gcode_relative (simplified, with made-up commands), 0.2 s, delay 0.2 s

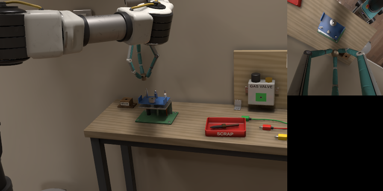R 658 -87 150, 1 0 -100, -23 97 0, 22, tips 0 -17 199, 14 9 199, -15 9 199. Base. Camera -429 -867 597, 75 55 -37, 55 -83 -10

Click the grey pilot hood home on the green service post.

G91 G1 X-6.8 Y-15.1 Z-4.6 A0.0 B0.0 C0.0 S7.1
